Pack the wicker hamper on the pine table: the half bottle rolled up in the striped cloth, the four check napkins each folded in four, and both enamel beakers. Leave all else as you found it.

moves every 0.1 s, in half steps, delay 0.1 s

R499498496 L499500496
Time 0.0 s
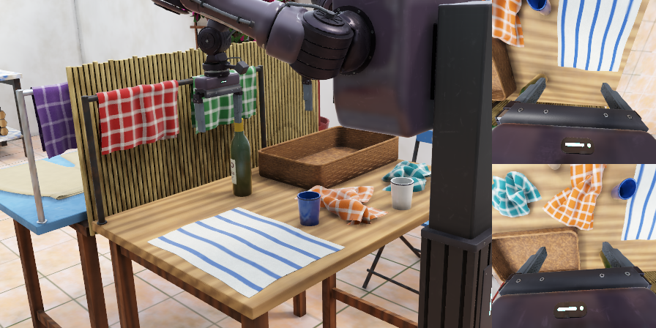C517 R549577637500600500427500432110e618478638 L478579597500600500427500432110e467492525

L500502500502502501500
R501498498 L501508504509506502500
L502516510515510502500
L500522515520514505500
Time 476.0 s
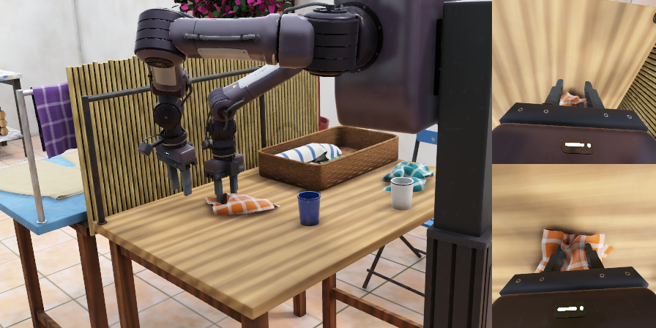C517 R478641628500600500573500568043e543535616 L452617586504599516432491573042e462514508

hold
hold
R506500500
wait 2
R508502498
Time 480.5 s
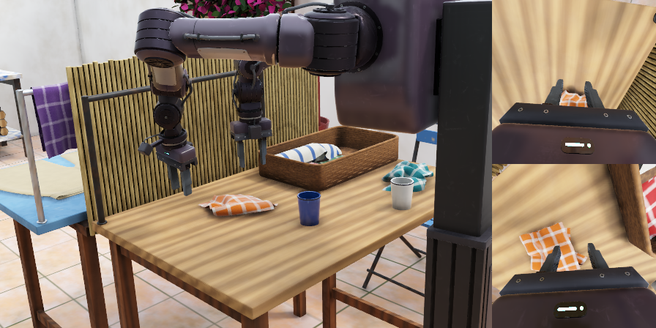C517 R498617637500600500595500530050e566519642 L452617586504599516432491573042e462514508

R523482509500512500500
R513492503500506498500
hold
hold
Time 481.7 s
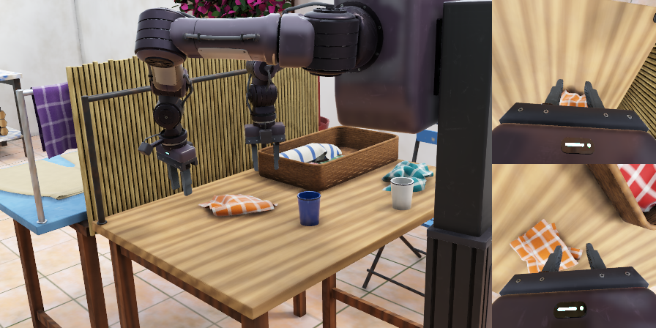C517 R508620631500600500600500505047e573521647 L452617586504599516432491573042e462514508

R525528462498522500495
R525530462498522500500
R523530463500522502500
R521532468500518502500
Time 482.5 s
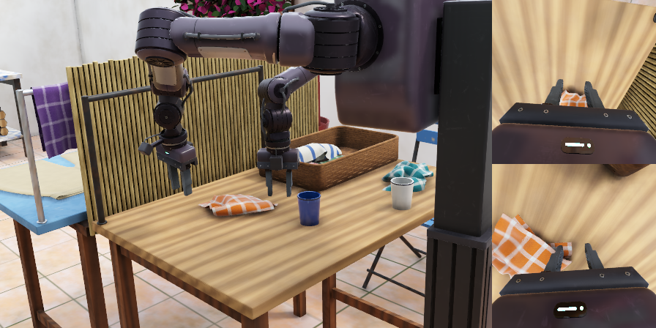C517 R515636618500600500598500479042e575531646 L452617586504599516432491573042e462514508

R501524496
R501512498
hold
hold
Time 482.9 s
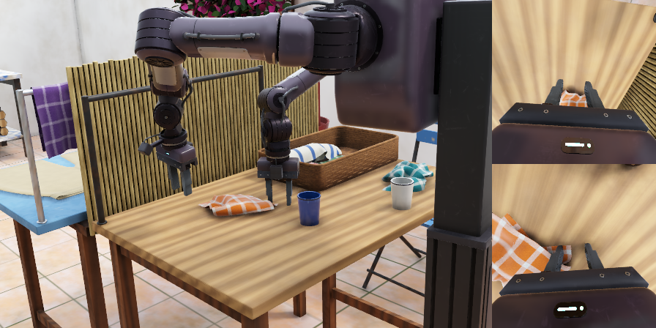C517 R515641617500600500598500479042e573535645 L452617586504599516432491573042e462514508

hold
hold
hold
R500498498
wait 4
R504502499
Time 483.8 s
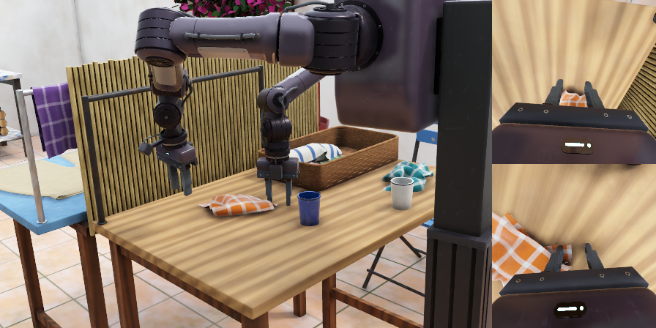C517 R515641617500600500598500479042e573535645 L452617586504599516432491573042e462514508

R504504499
R502504500
R500504498
R501506498
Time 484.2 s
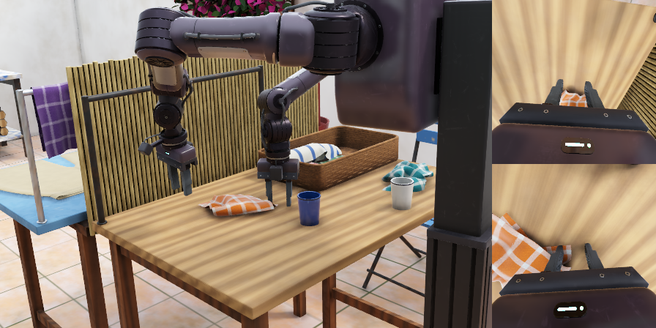C517 R515642617500600500598500479042e573535645 L452617586504599516432491573042e462514508

R506506500
R511506503
R517506508
R522504513
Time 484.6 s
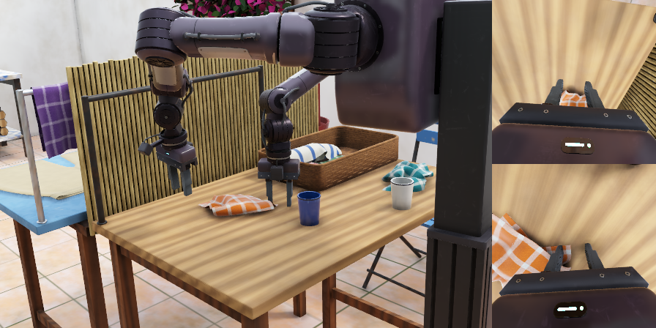C517 R515642617499600500598501479042e574535645 L452617586504599516432491573042e462514509

R526504514
R526504514
R526504514
R524506512
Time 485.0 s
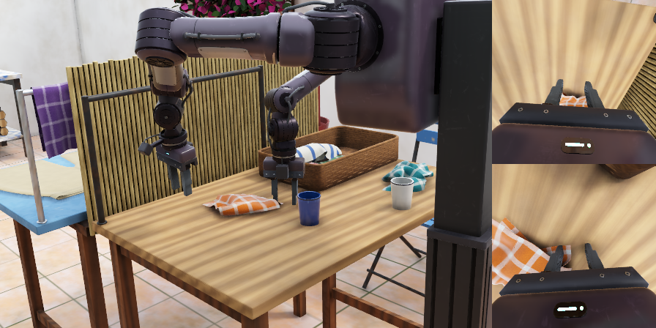C517 R520642620499600500598501479042e578535647 L452617586504599516432491573042e462514509

R521504511
R521504509
R516506506
R511506503
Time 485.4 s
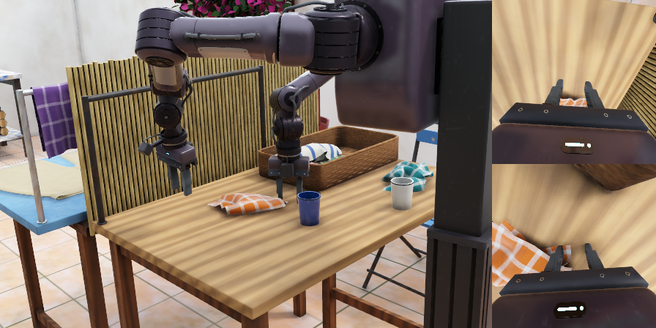C517 R523642622499600500598501479042e581534648 L452617586504599516432491573042e462514509

hold
hold
R508502500501502496500
R506500500501502496497
R498498500499500496500
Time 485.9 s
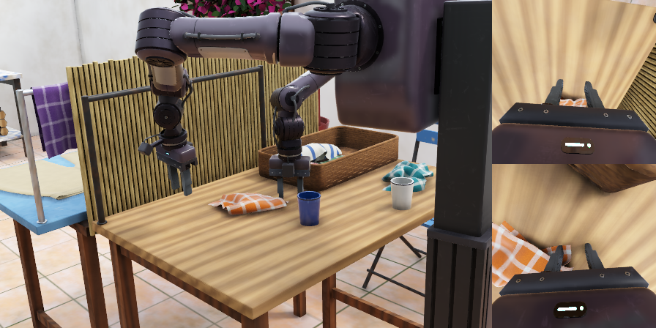C517 R523642622499600500598501479042e582534649 L452617586504599516432491573042e462514509

R492498502499498496500
R486498502
R484498500502498500500
R484498500
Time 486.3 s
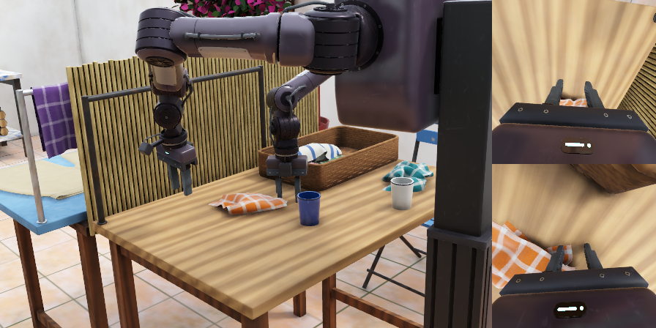C517 R521642623502600500598498479039e579534648 L452617586504599516432491573042e462514509

R484498502500498500500
R484498500
R484500502500498500500
R488500501
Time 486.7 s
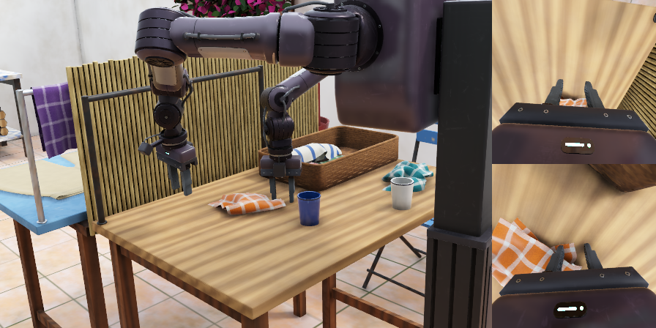C517 R517641623502600500598498481039e576534646 L452617586504599516432491573042e462514508

R494498500
hold
hold
R502500500
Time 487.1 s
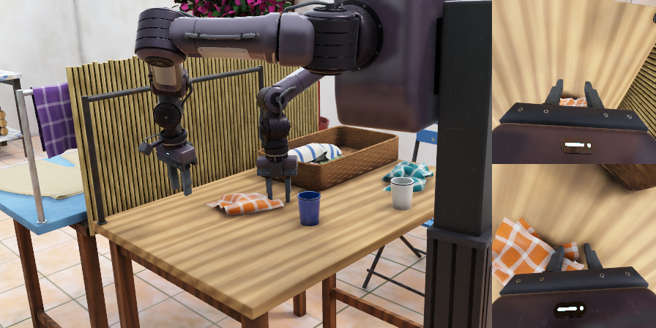C517 R515642624502600500598498481039e574535645 L452617586504599516432491573042e462514508

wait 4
R502504500
R501506498
R504508499500498500500
R504508499500498500494
hold
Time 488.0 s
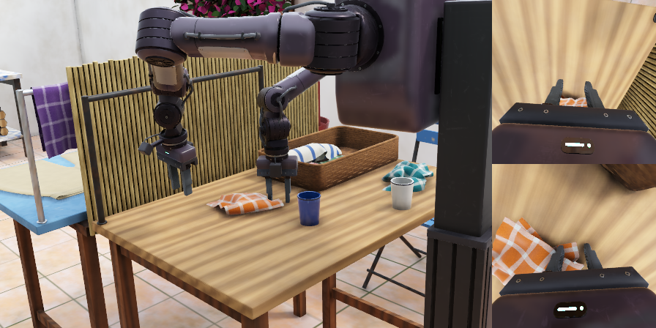C517 R515642624501600500598499482039e574535645 L452617586504599516432491573042e462514509

R503506497
hold
hold
R504506499
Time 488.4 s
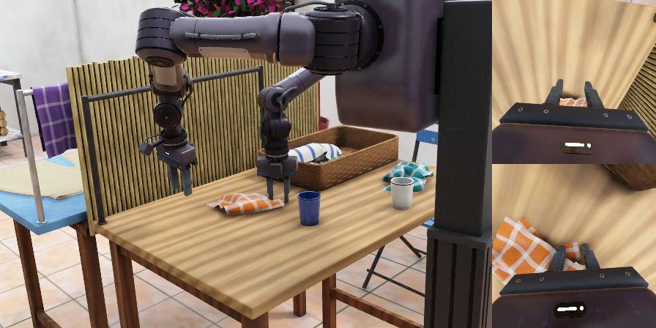C517 R515642624500600500598500482033e575535645 L452617586504599516432491573042e462514509

R506506499500500498495
hold
hold
hold
R506508499500500498494
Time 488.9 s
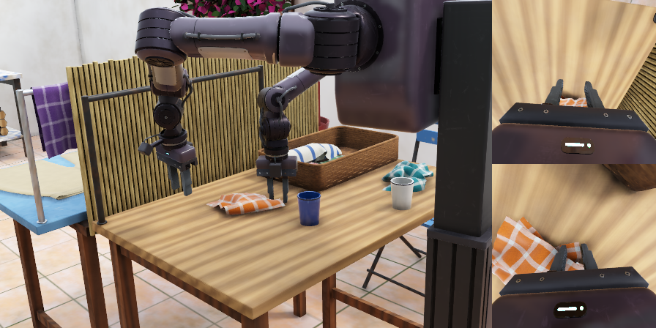C517 R515642624500600500598500482028e575535645 L452617586504599516432491573042e462514509

hold
hold
R508506498
R508506498500500498490
R506508499500500498490
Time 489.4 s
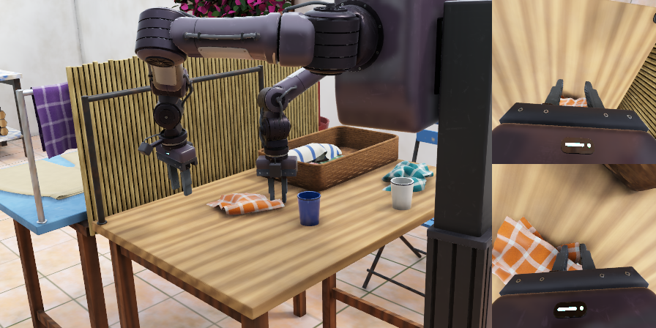C517 R515642624500600500598500482023e575535645 L452617586504599516432491573042e462514509

R506508499500500498503
hold
R506506499500500498497
hold
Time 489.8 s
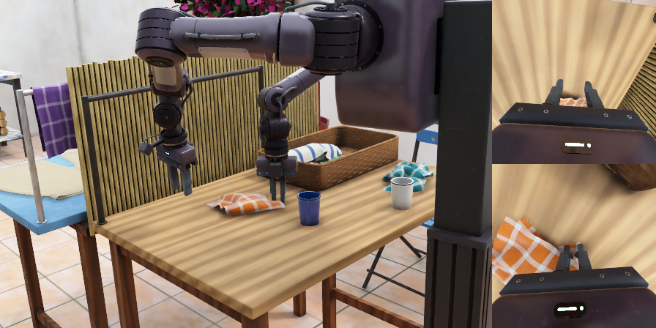C517 R515642624500600500598500482017e575535645 L452617586504599516432491573042e462514509

hold
R506508499500500498492
R506506499500500498504
hold
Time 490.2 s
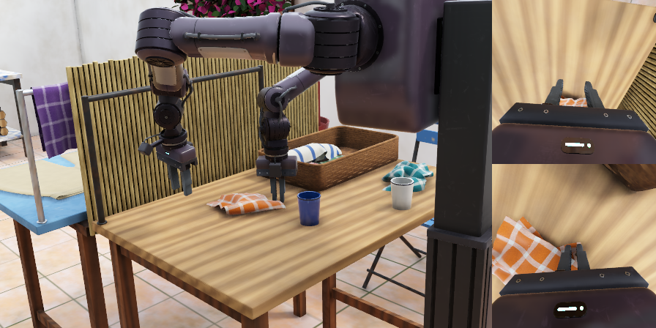C517 R515642624501600500598499482010e574535645 L452617586504599516432491573042e462514509

R506508499502502500497
hold
R506506499500500498500
R506506499500500498504
hold
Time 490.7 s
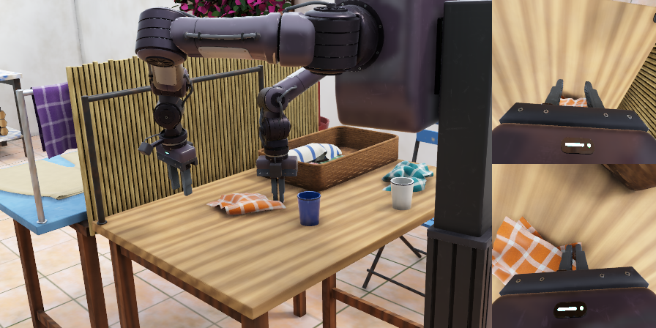C517 R515642623501600500598499482005e574535645 L452617586504599516432491573042e462514509

hold
R506508499500500500490
hold
R506506499
hold
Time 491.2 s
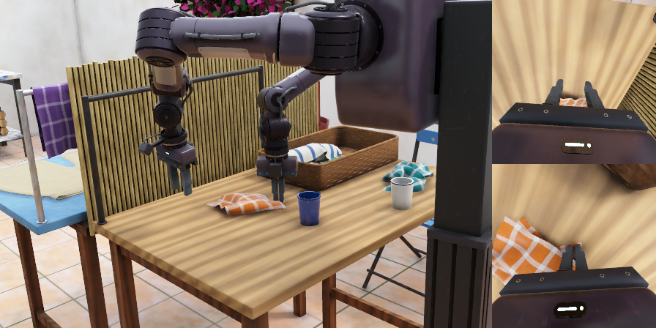C517 R515642623501600500598499482005e574535645 L452617586504599516432491573042e462514509

hold
hold
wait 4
R506506499502498508500
R506506499502498516500
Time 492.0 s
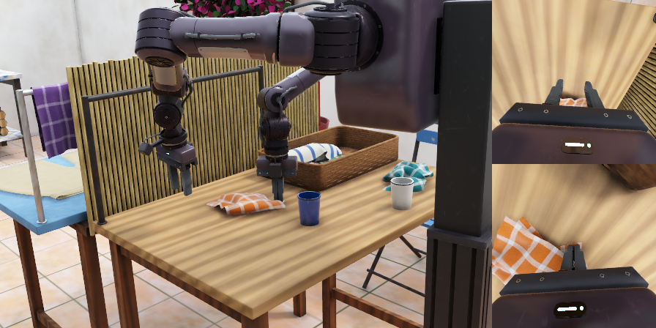C517 R515642623500600501598500482002e575535645 L452617586504599516432491573042e462514509

R506506499503500518500
R504506499503500514510
R500506500502500508508
R498506500501500504514
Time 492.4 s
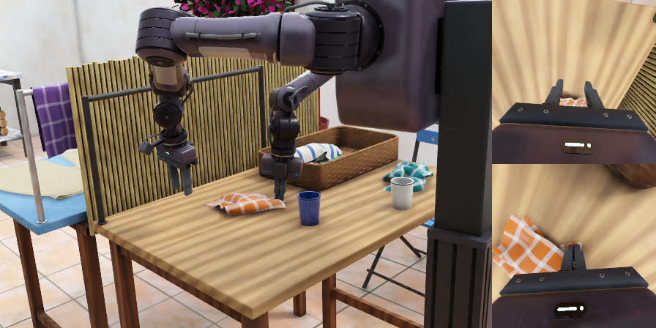C517 R515641623489599503598512482002e581535648 L452617586504599516432491573042e462514508

R496506501
R496506501500500500512
R494506501
R494506501500500498521
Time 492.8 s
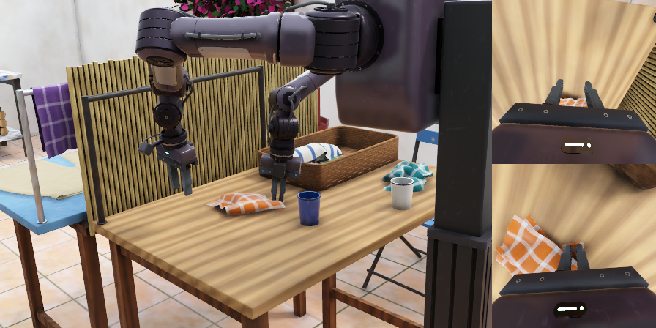C517 R513641624488599503598513482016e581535648 L452617586504599516432491573042e462514509

R498506500
R498508500500500498507
R494506501
R496506501500500498507
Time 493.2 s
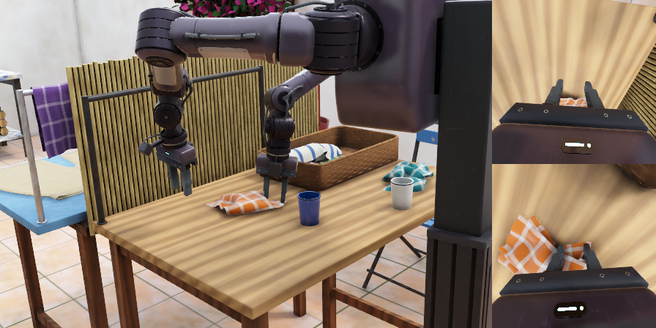C517 R512641624490599502598510482037e579535647 L452617586504599516432491573042e462514509

R494506501
R494506501500500498500
R496508501500500494500
R498508500499500490500
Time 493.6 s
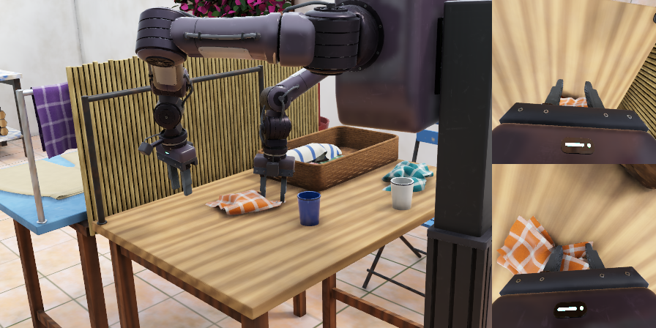C517 R510641624493600501598507482044e577535646 L452617586504599516432491573042e462514509

R500510500497500488500
R500508500498500490500
R502508500500500494500
hold
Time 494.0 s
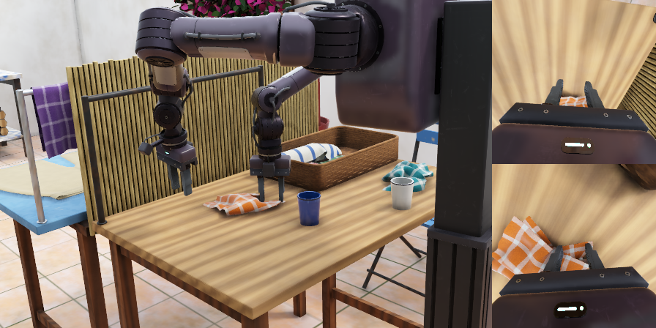C517 R510641624500600500598500482043e571535644 L452617586504599516432491573042e462514509

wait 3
R504508499
R504506499
hold
R504506499500502498491
hold
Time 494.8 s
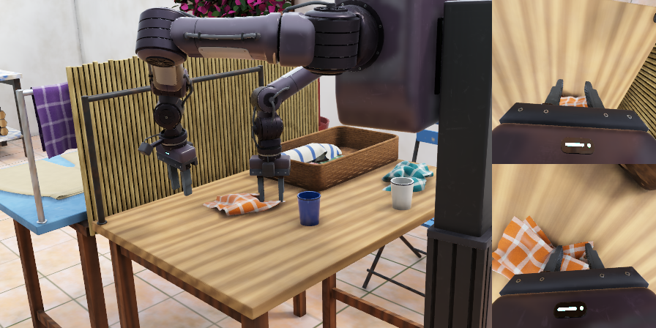C517 R510641624500600500598500482044e571535643 L452617586504599516432491573042e462514509

hold
hold
R506504499500498498503
R506506499
